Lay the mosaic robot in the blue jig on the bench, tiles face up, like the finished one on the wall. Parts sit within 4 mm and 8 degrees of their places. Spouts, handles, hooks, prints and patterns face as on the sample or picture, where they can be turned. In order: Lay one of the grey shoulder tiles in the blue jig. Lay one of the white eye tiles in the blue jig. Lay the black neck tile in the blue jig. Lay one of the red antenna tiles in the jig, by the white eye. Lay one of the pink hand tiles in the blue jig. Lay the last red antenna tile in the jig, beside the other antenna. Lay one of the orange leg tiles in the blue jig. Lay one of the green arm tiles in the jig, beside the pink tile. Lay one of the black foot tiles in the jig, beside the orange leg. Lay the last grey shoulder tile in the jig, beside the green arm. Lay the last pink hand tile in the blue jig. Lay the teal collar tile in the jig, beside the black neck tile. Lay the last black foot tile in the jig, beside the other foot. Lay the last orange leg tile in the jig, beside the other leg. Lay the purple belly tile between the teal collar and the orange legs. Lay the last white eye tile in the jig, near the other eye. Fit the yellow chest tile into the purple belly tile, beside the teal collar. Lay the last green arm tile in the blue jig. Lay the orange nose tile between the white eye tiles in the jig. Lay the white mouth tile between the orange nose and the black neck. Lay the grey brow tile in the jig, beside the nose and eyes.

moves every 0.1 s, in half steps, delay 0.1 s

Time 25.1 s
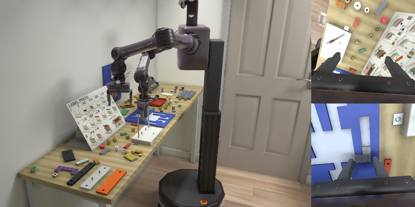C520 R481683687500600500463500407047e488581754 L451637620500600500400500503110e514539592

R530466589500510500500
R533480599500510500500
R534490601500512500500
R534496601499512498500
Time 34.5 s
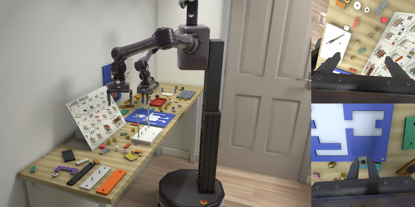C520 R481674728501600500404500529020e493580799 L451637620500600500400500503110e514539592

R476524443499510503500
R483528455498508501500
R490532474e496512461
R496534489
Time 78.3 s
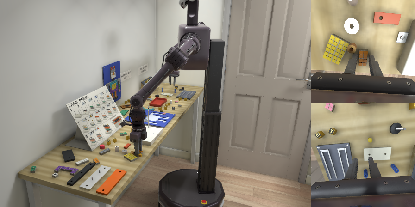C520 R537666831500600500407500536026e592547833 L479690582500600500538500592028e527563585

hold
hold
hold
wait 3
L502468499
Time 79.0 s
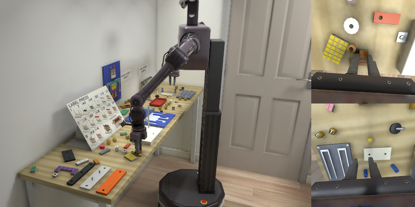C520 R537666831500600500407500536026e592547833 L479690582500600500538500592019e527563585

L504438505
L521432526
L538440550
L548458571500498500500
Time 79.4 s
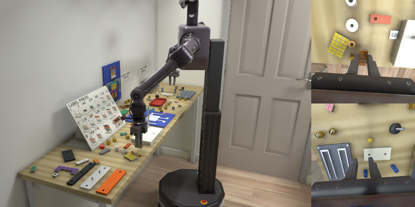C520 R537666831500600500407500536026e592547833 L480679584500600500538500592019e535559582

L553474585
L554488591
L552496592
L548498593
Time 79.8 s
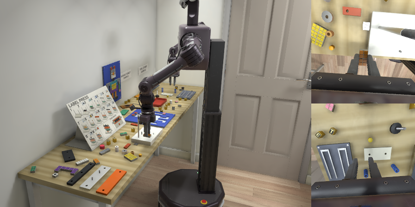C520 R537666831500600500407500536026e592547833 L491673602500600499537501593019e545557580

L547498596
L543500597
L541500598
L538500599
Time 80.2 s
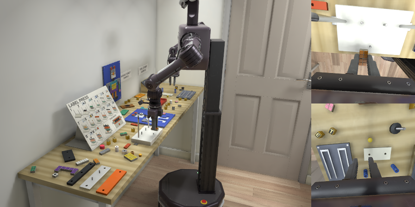C520 R537666831500600500407500536026e592547833 L501673623500600499537501593019e543558580

L534500601502500499500e422516521
L529500600
L525498600
L524498602
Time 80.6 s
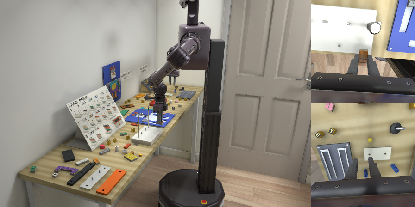C520 R537666831500600500407500536026e592547833 L508673646500600500537500593019e526562585

L520500604500498500500
L516500603
L511500603e405540604
L510502599
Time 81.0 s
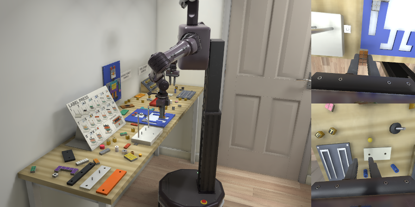C520 R537666831500600500407500536026e592547833 L512673669500600500537500593019e503572601

L507506592
L503512582
L503520571
L501524559
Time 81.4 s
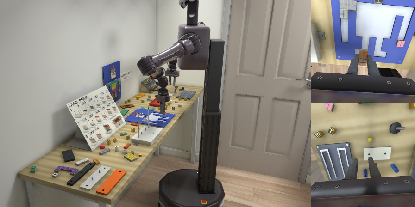C520 R537666831500600500407500536026e592547833 L513675692500600500537500593019e489582628

L501528547
L500532528
L500534511
L501528502
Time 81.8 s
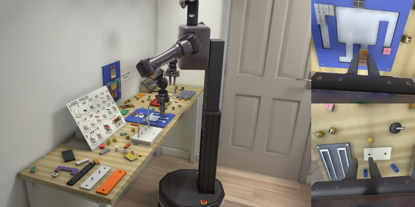C520 R537666831500600500407500536026e592547833 L513681700500600499536500593019e488586635

L502520499
L501510497
hold
hold
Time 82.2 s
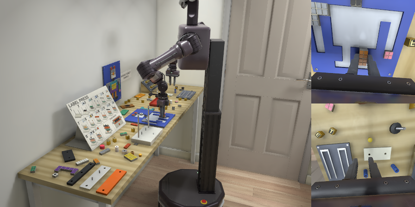C520 R537666831500600500407500536026e592547833 L513686701500600500537500593019e489588636

L504500499
hold
L503500497
hold
L501504497
L501508497
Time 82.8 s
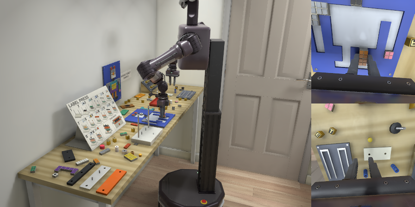C520 R537666831500600500407500536026e592547833 L513686701500600500537500593019e489588636

L501508497
L502504499
L502502499
hold
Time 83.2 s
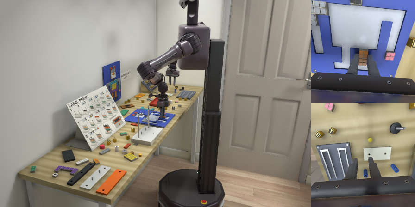C520 R537666831500600500407500536026e592547833 L513688701500600500537500593019e489589636

hold
L501500497500500500510
L501500497500500500506
hold
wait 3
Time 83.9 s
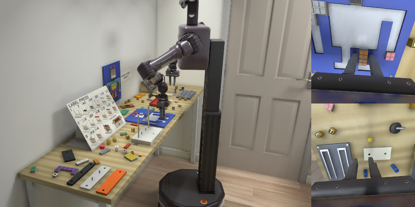C520 R537666831500600500407500536026e592547833 L513688701500600500537500593029e489589636

L502486499
L502464499
L488450485501494502500
L464448460501484502500e495456453
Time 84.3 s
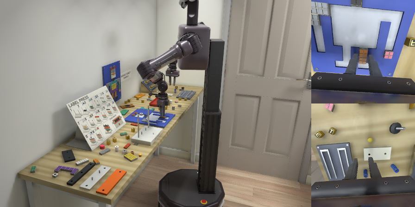C520 R537666831500600500407500536026e592547833 L513684701500600500537500593025e489588636

L439456442500476500503
L429470431499472498500
L423484427500470500500
L420494425500470500500
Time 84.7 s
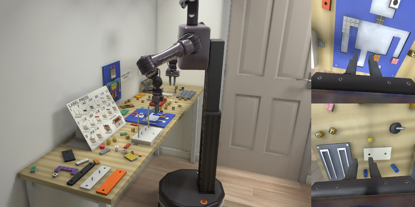C520 R537666831500600500407500536026e592547833 L501675690500600500521500598025e490578622

L420498423500470500500
L422500423500472500500
L425500421500472500500
L427498421500470500500
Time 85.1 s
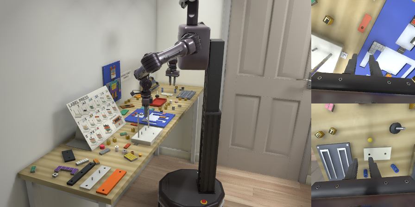C520 R537666831500600500407500536026e592547833 L483674673501600500498500600028e497572608

L428498418501470502500
L430502415501472502500e516482479
L434508416500472500500
L435516418498472501500
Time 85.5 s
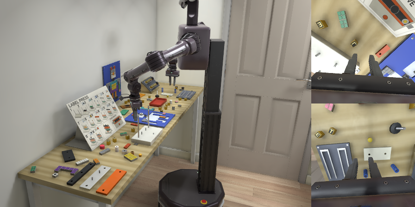C520 R537666831500600500407500536026e593547833 L467674655500600500476500597028e502568601

L444526425499474503500
L457532442501480502500
L472526461500486500500
L490512485
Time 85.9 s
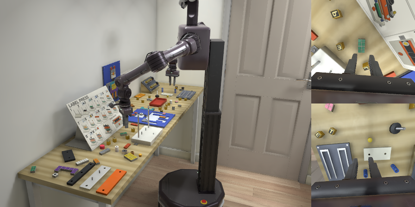C520 R537666831500600500407500536026e593547833 L454680639500600500458500591028e503569601

hold
L503498501
hold
L500506500
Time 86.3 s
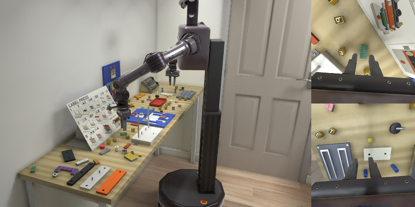C520 R537666831500600500407500536026e593547833 L453681637500600500455500589028e503570601

L497520499501498502500
L499530498
L501528497
L502522499
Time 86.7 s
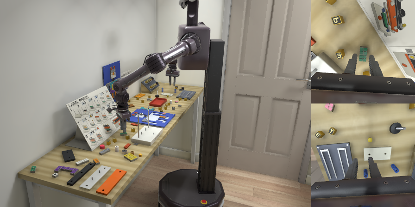C520 R537666831500600500407500536026e593547833 L452685637500600500454500589028e502572603

L503518501
L504512499
hold
hold
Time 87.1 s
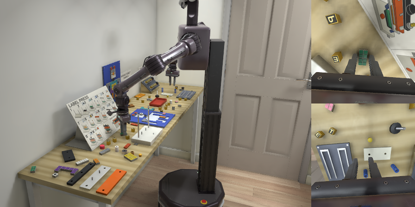C520 R537666831500600500407500536026e593547833 L452690637500600500454500589028e501574604

L502498499500500500483
hold
hold
hold
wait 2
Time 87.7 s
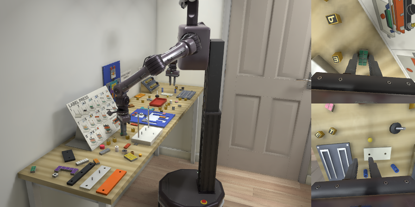C520 R537666831500600500407500536026e593547833 L452690637500600500454500589020e501574604

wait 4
L501500497
hold
L501500497
hold
hold
L501470497
L505440502
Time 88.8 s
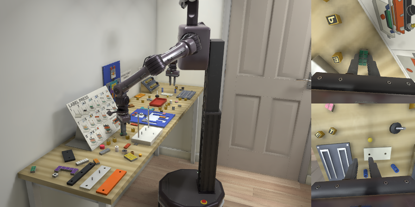C520 R537666831500600500407500536026e593547833 L452690637500600500454500589019e501574604

L519432523500506500500
L535440547500514500500
L548456565500520500500e496482500
L555474578500524500500e485490512
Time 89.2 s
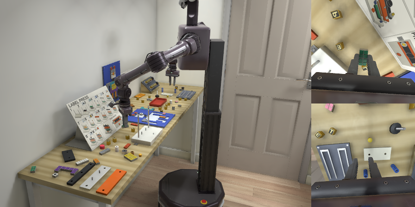C520 R537666831500600500407500536026e593547833 L456677642499600500459500591019e504569600

L559488582500526500500
L560496584500524500500
L560498584499524498500
L561498582502526499500
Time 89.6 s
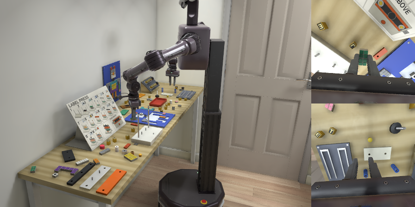C520 R537666831500600500407500536026e592547833 L468673661499600500477500597019e500569603

L561500582502524499500
L561500582500524500500
L559500582500526500500
L559500582500524500500e463516567
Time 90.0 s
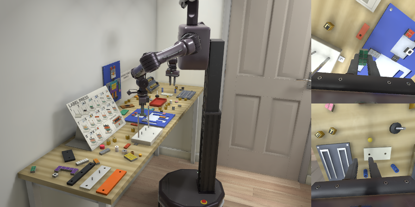C520 R537666831500600500407500536026e592547833 L481673679499600500496500600019e493573613

L559500582502524499500
L560500580502524499500
L556502575500524500500
L552502570500522500500
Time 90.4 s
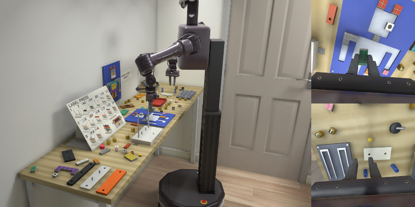C520 R537666831500600500407500536026e592546833 L494673698500600501515499599019e486577629

L547508563500520500500
L542516555501516502500
L535520547503514501500
L529524538502512499500
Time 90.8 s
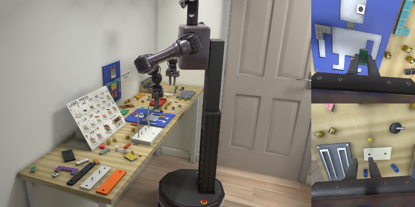C520 R537666831500600500407500536026e592546833 L504675713499600500530500596019e484583646

L520526525500508500500
L515528516500504500500
L509524507
L504518500500502500500
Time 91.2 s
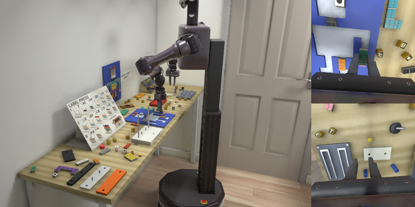C520 R537666831500600500407500536026e592546833 L509681719500600500536500593019e486587653

L502510499
hold
hold
L501498497
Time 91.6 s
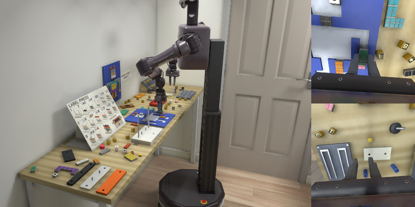C520 R537666831500600500407500536026e592546833 L509684720500600500537500593019e486588654

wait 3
L501502497
L501504497
L501508497
L501510497
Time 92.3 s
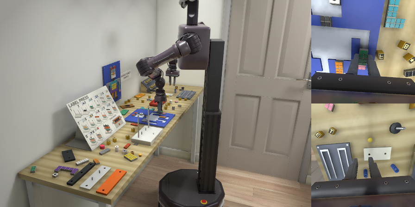C520 R537666831500600500407500536026e592546833 L509685720500600500537500593019e486588654

L504508499
L504506499
L501506497
L501506497
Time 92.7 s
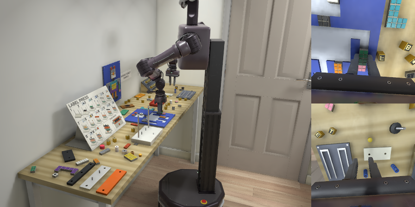C520 R537666831500600500407500536026e592546833 L509687720500600500537500593019e487589654

L503506497
L504502499
hold
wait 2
L503500497502500499510
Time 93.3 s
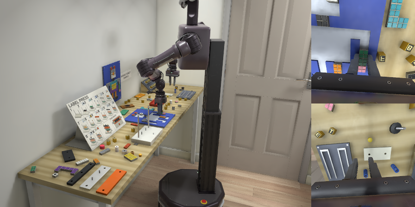C520 R537666831500600500407500536026e592546833 L509688720500600500537500593019e487590654

L503500497502500499506
L501500497
hold
R511502511501494502500 L502488499
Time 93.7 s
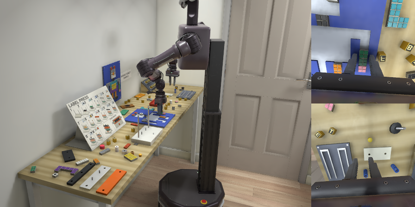C520 R537666831500600500407500536026e592546833 L509688719500600501537499593025e487590654

R523506532501484502500 L502464499
R532512552500476500500 L506450481
R540516566500468500500 L510450447
R542516572500464500525e496494501 L513458420e492468433
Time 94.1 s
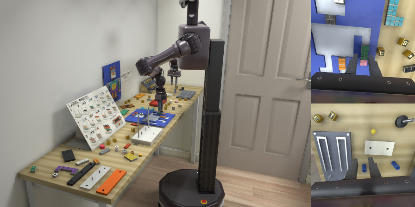C520 R542669840500600500403500523026e593545832 L510680717500600501537499593025e486587652

R544514571500464500500e493498503 L515470404
R545516573500466500500e486500508 L519482399
R545518573500466500500e481504512 L519488399498500501500
R543522574501464502500 L518492399
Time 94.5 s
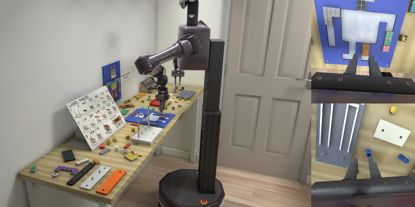C520 R553673859500600499400500492026e591544833 L514674693500600501536499593025e487579628

R543528574501464502500 L519494399
R540530566502468499500 L519492397
R533528554502474499500 L518492395
R522520535502484499500 L519494397
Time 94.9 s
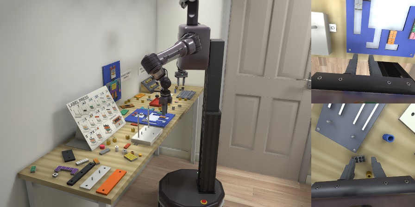C520 R561680873500600499405500469051e582547837 L517672671500600500537500593025e501572603

R509506514 L519492399e627466396
R503500501501498502500 L519492399e656468403
L520494394
L518494395
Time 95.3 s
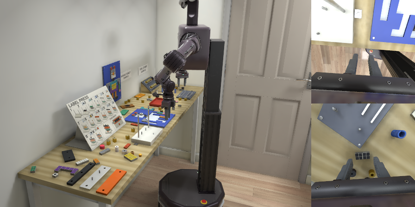C520 R562681875500600499406499465051e581548838 L521671651500600501536499593025e525566586

R501498497 L517492397500500500500
L517492397
L519492397
L519492397e604460516
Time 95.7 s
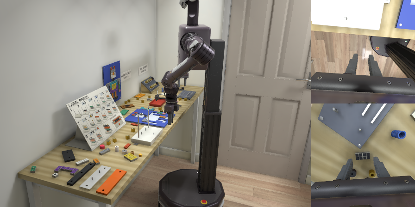C520 R562681875499600499406499465051e581548838 L524669629500600501536499593025e557554580

L519492397e587472521
L517494397e568476521
L518494401e550478520
L517494410e536482516
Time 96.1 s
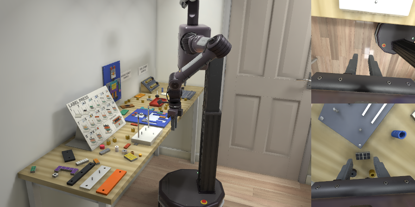C520 R562681875499600499406499465051e581548838 L528667606500600501536499593025e577547584

L512494425e521488511
L508496448e515494507
L504498477
R500500500
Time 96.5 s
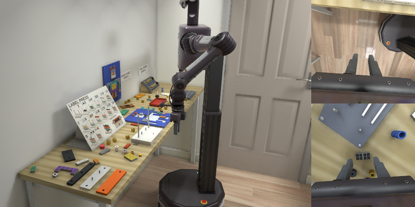C520 R562681875499600499406499465051e581548838 L531666592500600501537499593025e583544587

hold
hold
hold
hold
L499502498
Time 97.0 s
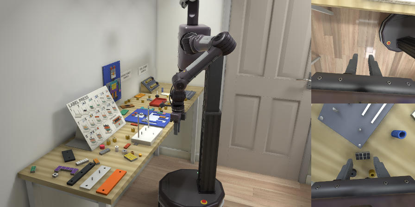C520 R562681875499600499406499465051e581548838 L531666592500600501536500593025e583544587

L497502499
hold
hold
hold
R502514499
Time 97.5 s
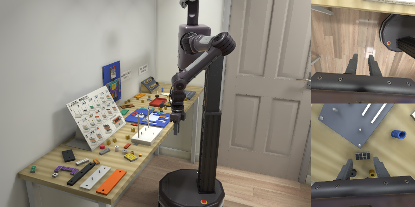C520 R562681875499600499406499465051e581548838 L530666592500600500536500593025e583544586

R502528499
R498530501
R500526500502500499500e471514509
R500520500e469508508
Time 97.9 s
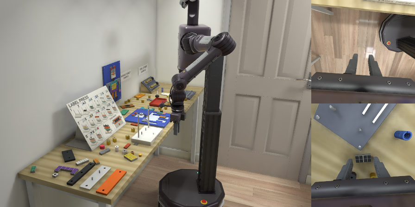C520 R562687875499600499406499466051e575551840 L530666592500600500536500593025e583544586

R502514499e472506506
R501506497e486502503
Re498502501
hold
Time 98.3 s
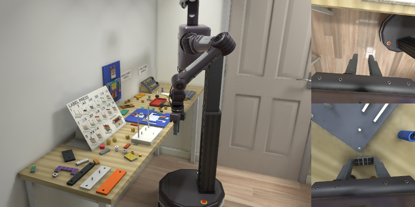C520 R562690875500600500406500465051e571552841 L530666592500600500536500593025e583544587

R502500499500500500483
hold
hold
hold
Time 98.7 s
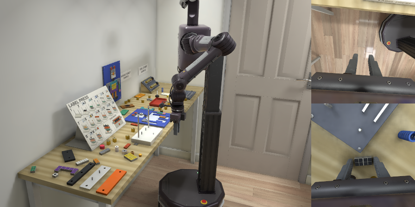C520 R562690875500600500406500466051e571552841 L530666592500600500536500593025e583544587

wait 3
R501498497500500500490
hold
hold
R502470499e515476494
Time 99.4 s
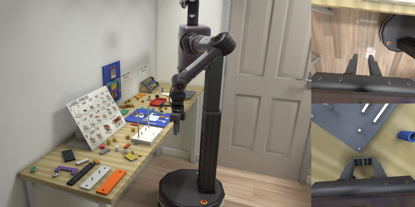C520 R562690875500600500406500465041e572552841 L530666592500600500536500593025e583544587

R500438494e534454489
R492430469500496500500e549446482
R481436439500490500500
R473450416500488500500
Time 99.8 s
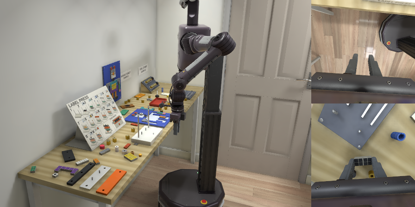C520 R561680873500600500407500464041e579544838 L530666593500600500536500593025e583544587

R466464404498486501500
R460476400498484501500
R460484400500484500500e512488491
R460492400500486500500e507500497
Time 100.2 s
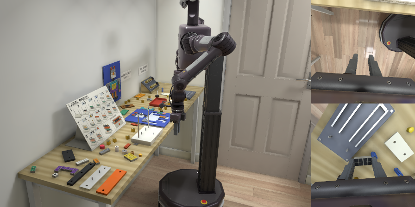C520 R554671852500600500411500454041e585535834 L530666592500600501536500593025e583544586

R462496399498486501500
R463502396498486501500
R465506396499486498500
R466508398499484498500
